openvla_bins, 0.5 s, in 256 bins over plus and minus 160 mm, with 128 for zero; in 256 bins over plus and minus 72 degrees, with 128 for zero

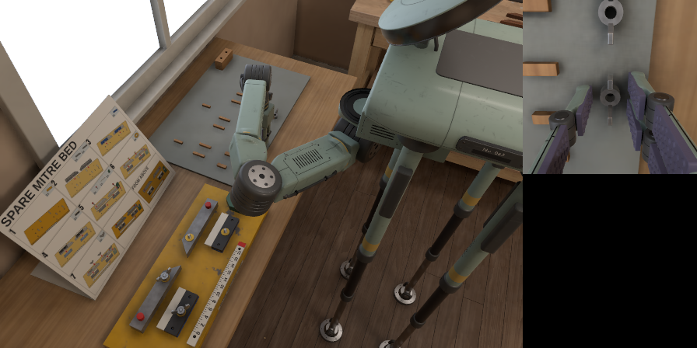R -12 -104 1320, -1 62 79, 91 33 -25, 32. Base. Camera 1007, 1 -61 -79

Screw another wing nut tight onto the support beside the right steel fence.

128 128 128 128 128 128 2 128 128 128
